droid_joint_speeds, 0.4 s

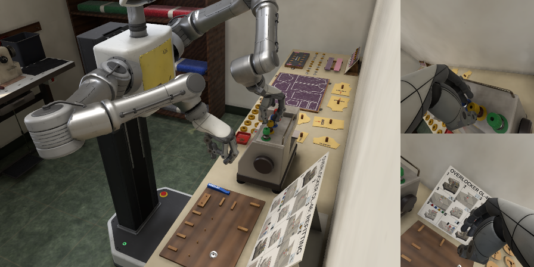R joints 64 88 -50 130 -109 74 -118, 495 -277 292, 0 0 -100, 100 1 0, 26, tips 15 30 134, 26 72 136, 6 71 135, -11 43 71. L joints 119 28 -106 91 -86 87 -46, 569 6 280, 0 0 -100, -60 -80 0, 26, tips 15 -30 134, 25 -72 136, 7 -72 135, -11 -43 71. Torso joints 710. Base. Camera 804 -996 894, -38 74 -55, 90 44 -4

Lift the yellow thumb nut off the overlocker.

[0.00, 0.00, 0.00, -0.01, 0.01, 0.00, -0.01, 0.75, 0.000, 0.000, 0.000, 0.000, 0.000, 0.000, 0.000, 0.000, 0.000, 0.000, 0.000, 0.000, -0.06, 0.52, 0.08, 0.62, -0.75, -0.99, -1.39, 0.75, 0.000, 0.000, 0.000, 0.000, 0.000, 0.000, 0.000, 0.000, 0.000, 0.000, 0.000, 0.000, -0.003, 0.000, 0.000, 0.000]
